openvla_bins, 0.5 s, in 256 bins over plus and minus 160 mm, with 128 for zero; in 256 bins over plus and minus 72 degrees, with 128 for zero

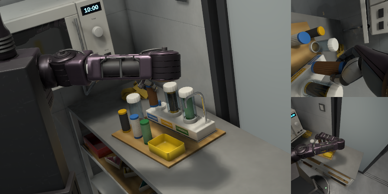R 21 -34 1653, 52 56 65, -69 -18 70, 29, tips 13 18 104, 18 60 105, 3 59 106, -11 53 102, -24 55 92. Base. Camera 845, -18 -89 -41

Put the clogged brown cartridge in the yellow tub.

138 179 45 124 113 120 47 128 128 128 128 128 128 128 128 128 128 128 128 128 128 128 128 128 128
